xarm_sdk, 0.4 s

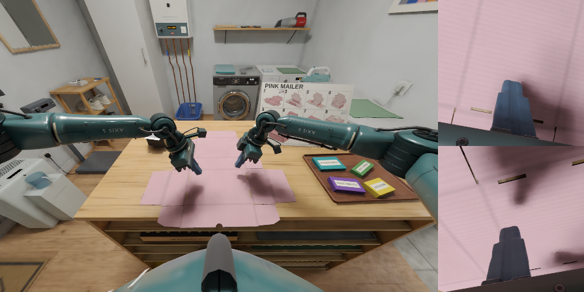R 508 -76 59, 0 37 -93, -100 -1 0, 0. L 461 76 75, 1 -39 -92, -100 -3 0, 0. Base. Head 0 40. Camera 114 0 482, 77 0 -64, 0 -100 0
right.set_servo_cartesian([508.2, -75.7, 58.6, 180.0, 21.5, -89.4])
right.set_gripper_position(0)
left.set_servo_cartesian([460.6, 75.8, 74.7, 179.8, -22.8, -88.2])
left.set_gripper_position(0)
base.move(0.0, 0.0, 0.0)
head.move(0.0, 40.0)

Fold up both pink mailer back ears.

right.set_servo_cartesian([533.4, -135.0, 56.1, 180.3, 7.7, -89.3])
left.set_servo_cartesian([493.8, 124.8, 66.7, 179.6, -12.2, -88.1])
base.move(-0.2, 0.0, 0.0)
